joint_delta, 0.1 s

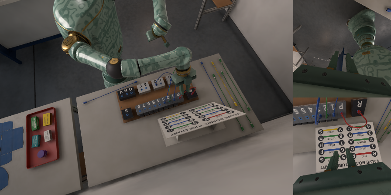R joints 109 22 -103 55 -136 104 -131, 682 -279 1100, 31 -37 -88, 75 66 -1, 24. L joints 114 -2 -104 71 -114 144 -34, 417 18 1103, -34 37 -87, -74 -67 0, 24. Torso joints 340. Base. Camera 613 -589 1801, -16 29 -94, 95 29 -7

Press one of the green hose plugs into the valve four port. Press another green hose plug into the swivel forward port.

R499499500496501499498500 L500498499497500500498500 B505502499
